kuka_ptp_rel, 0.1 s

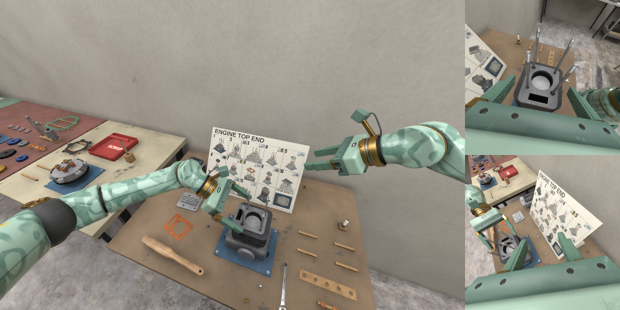R joints 65 72 -62 119 -107 51 -21, 494 -232 359, 51 57 -64, 76 -65 2, 60. L joints 62 27 -79 86 -83 61 -88, 420 -33 208, -24 -79 -56, -96 30 -1, 105. Torso joints 388. Base. Head 0 41. Camera 134 -1 692, 75 0 -66, 0 -100 0

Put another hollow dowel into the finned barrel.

R: PTP_REL {A1 -0.06, A2 0.10, A3 0.02, A4 -0.02, A5 0.16, A6 -0.09, A7 -0.13}
L: PTP_REL {A1 -2.80, A2 5.19, A3 1.50, A4 5.69, A5 0.42, A6 -3.45, A7 1.47}
L: GRIP(65.0)
